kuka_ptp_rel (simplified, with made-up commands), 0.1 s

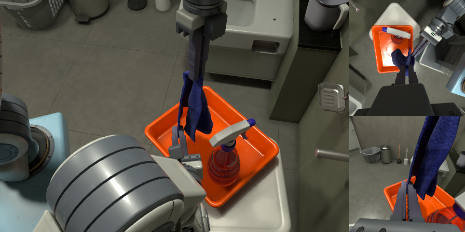R joints -24 43 130 122 65 6, 612 171 725, 16 92 -36, 99 -17 0, 3. L joints 6 16 92 7 79 -69, 664 194 895, -10 -14 -98, -87 -47 16, 7. Torso joints 482. Camera 551 -170 1353, 9 52 -85, 97 -25 -6

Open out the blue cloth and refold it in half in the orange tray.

R: PTP_REL {A1 -0.78, A2 -2.06, A3 0.84, A4 1.16, A5 -2.78, A6 0.92}
R: GRIP(0.4)
L: PTP_REL {A1 0.24, A2 0.12, A3 -0.19, A4 0.35, A5 -0.50, A6 1.75}
L: GRIP(6.6)
